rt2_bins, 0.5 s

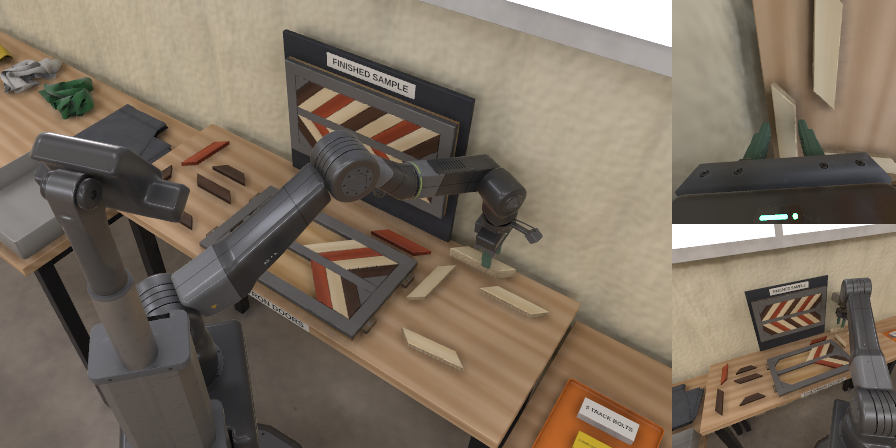R 186 -727 51, 9 -10 -99, -65 75 -14, 39. Base. Camera -690 -170 1124, 70 -15 -70, -21 -98 -1

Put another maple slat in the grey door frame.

0 128 129 115 128 128 127 164 128 128 128
